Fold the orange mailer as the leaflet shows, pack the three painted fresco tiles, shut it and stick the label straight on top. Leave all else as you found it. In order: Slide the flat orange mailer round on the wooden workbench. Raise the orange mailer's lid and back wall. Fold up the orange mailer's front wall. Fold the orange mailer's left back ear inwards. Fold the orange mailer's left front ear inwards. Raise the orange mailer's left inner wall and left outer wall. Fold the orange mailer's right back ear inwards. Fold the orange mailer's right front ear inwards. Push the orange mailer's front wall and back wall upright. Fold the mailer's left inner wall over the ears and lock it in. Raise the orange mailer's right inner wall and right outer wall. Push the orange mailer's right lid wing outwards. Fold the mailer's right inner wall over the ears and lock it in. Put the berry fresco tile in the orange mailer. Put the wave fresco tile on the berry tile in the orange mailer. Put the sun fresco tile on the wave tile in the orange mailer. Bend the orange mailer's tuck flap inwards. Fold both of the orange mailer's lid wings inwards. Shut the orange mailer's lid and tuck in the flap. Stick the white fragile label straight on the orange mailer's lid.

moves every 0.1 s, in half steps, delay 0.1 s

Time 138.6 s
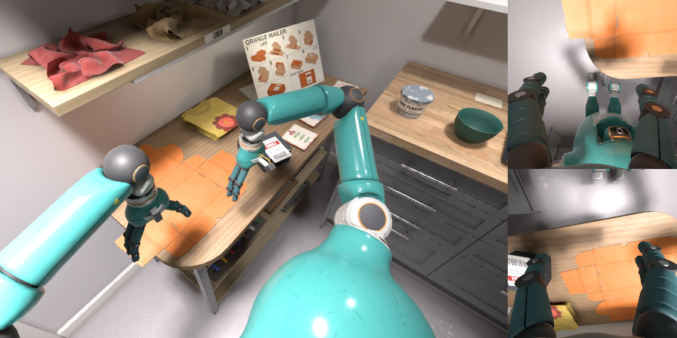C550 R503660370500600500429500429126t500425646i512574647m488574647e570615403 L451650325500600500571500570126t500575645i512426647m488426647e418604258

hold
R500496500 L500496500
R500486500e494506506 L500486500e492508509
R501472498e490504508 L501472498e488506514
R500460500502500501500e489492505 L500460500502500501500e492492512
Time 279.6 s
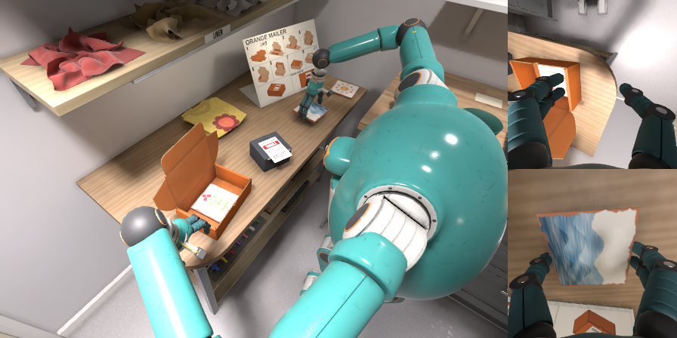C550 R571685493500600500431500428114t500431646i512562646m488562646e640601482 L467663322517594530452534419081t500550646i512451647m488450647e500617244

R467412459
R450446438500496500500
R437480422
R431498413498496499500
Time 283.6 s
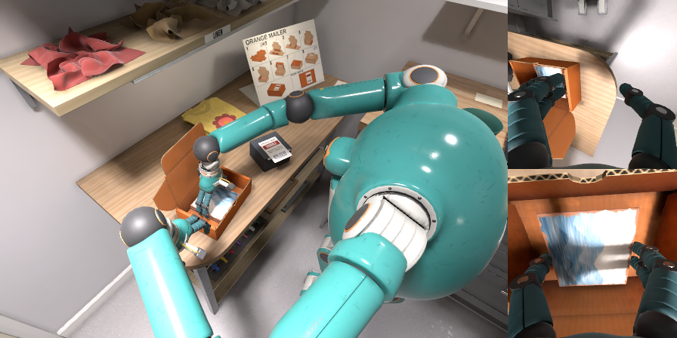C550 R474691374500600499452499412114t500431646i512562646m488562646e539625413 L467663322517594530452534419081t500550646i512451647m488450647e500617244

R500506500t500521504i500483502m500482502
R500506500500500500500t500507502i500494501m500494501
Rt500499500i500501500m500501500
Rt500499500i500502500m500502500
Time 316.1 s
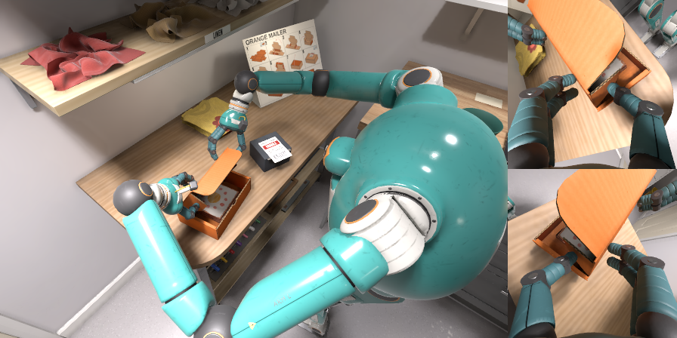C550 R483660393470577443416451478044t500469646i512530647m488530647e565634460 L464661358530577556528549418044t500531646i512469647m488471647e490640270

R521532483513488513500 L528534490505512518500i500503499
R520532485509488516500t500502499 L524534492506512516500t500498499
R514522490505492511500 L515524496505508511500
L506510499i500503500
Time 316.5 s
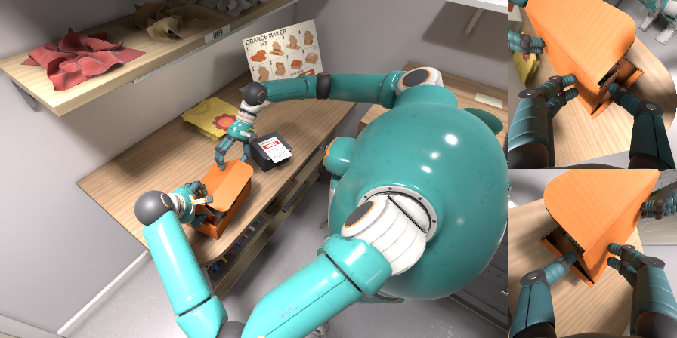C550 R487666390467578447423445467044t500468646i512530647m488530647e569638461 L469667356525578557516555418044t500532646i512469646m488471647e495644264

Ri500499499 L502504501500502500500t500497499i500503500
Rt500503500 Li500504500
R500498500500500500500t500499500i500503500m500504500 Lt500497499
R499492504509494501500t500496500i500506500m500506500
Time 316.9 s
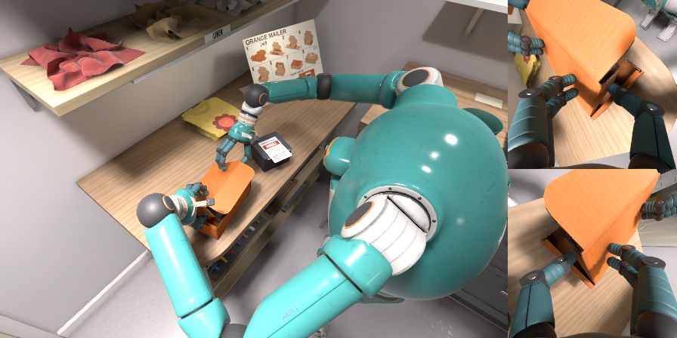C550 R488667389467578447424444466044t500468645i512530646m488530647e569638461 L470668355525578558513556418044t500531646i512469646m488471647e496645263

R501482510519490501500t500497499i500504500m500504500
R502474511524486500500t500491499i500509500m500509500 Lt500496499i500504500
R506470506528482502500t500495500i500504500m500504500 Lt500499500i500502501m500497500
R519458496532476502500t500492500i500508500m500508500 L496498499491508503500i500502500
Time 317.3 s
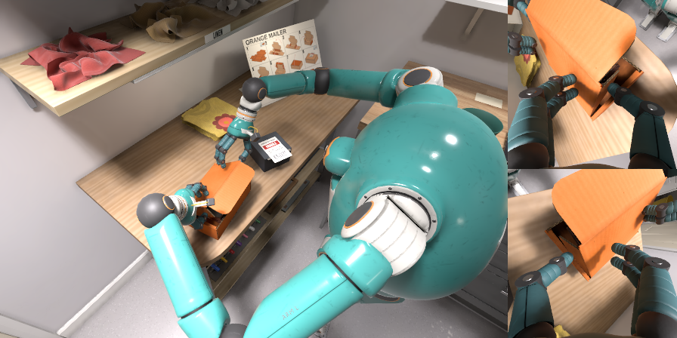C550 R488664391469584455428449454055t500463645i512535646m488535647e566633461 L470668355525578558513556418044t500531645i512470646m488471647e496645263

R533446483534470503500t500497501i500504500m500503500 L489496498482516509500t500501500i500500501m500496500
R547464473530466513500t500496500i500505500m500505500 L486494496477518513500t500502500i500499500m500497500
R559498465525464524500 L486494496474518514500
R565526464518466534500t500498500i500503500m500504500 L489494495474520514500t500504500i500498499m500497500
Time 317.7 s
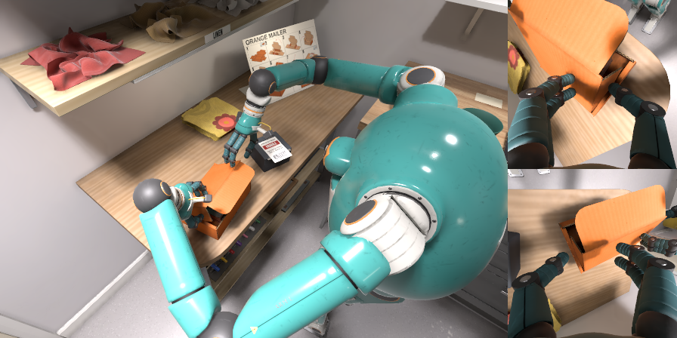C550 R497656388471591470447459426069t500456645i512543646m488542647e561622460 L468667354525586544500545411049t500533645i512466647m488467647e491640267

R562540465513470538500 L489492495477518513500
R540538476505480525500t500499500 L491494496484512509500
R513530492502492508500 Li500501499
R497526501
